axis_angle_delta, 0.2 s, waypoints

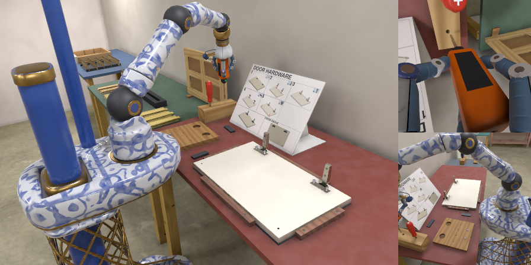R 638 311 231, 20 28 -94, 55 76 35, 40, tips 0 -30 145, 27 16 145, -20 11 145. Base. Camera -160 -903 610, 42 80 -43, 87 -49 -8

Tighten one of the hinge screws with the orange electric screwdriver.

position: -0.2 -0.8 0.2; rotation: 0.00 0.00 -1.00 2.5; gripper: 2.5; thumb: 0.0 3.2 -1.6; index: -3.7 -2.4 -2.5; middle: 3.6 -1.8 -2.7
base: 0.0 0.0 0.0
